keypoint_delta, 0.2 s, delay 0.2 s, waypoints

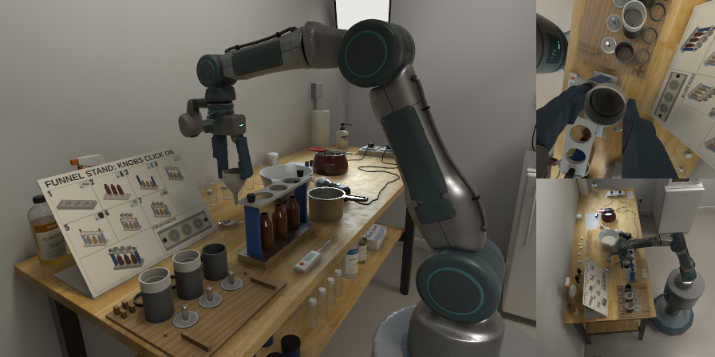R -119 243 862, -1 100 0, -83 -1 56, 59. Base. Camera 484, -1 29 96, 100 4 0

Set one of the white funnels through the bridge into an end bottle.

R559485586492499507508499496 B500501500
